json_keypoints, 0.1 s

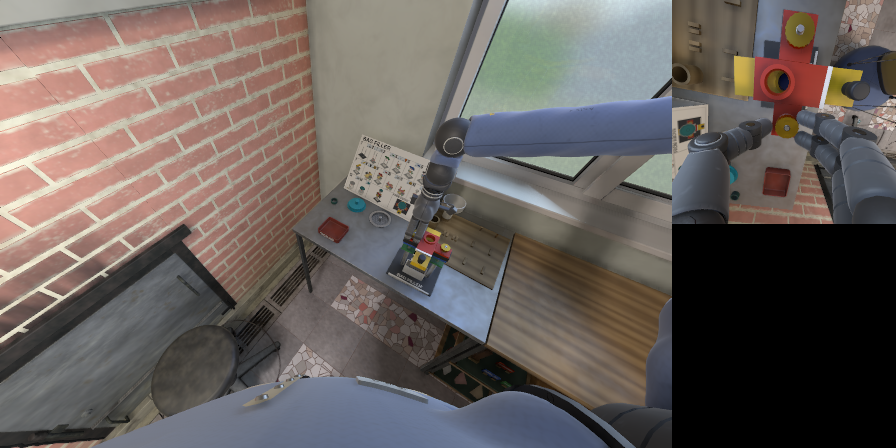R 653 -268 1016, 0 0 -100, -89 46 0, 30, tips 0 -27 176, 15 26 178, -15 26 178. Base. Head 2 50. Camera 134 -5 1669, 64 3 -77, 4 -100 0
{"arm": {"points": [652.6, -267.8, 1136.1, 675.0, -279.4, 1016.2, 630.5, -256.0, 1016.1], "thumb": [0.0, -27.0, 176.3], "index": [15.2, 25.9, 177.9], "middle": [-15.2, 25.5, 177.8]}, "base": [0.0, 0.0, 0.000], "head": [0.036, 0.873]}

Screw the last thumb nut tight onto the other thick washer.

{"arm": {"points": [651.9, -267.3, 1135.7, 677.9, -268.2, 1015.9, 627.8, -265.4, 1015.5], "thumb": [0.0, -26.4, 176.3], "index": [15.2, 25.3, 178.2], "middle": [-15.2, 24.9, 177.7]}}
